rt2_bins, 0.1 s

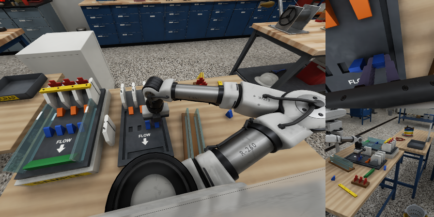R 529 -34 37, 0 0 -100, -1 -100 0, 21. Base. Head -10 52. Camera 244 -14 509, 61 -11 -78, -18 -98 0

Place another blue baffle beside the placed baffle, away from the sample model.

0 128 128 128 128 128 128 183 128 128 128 128 128
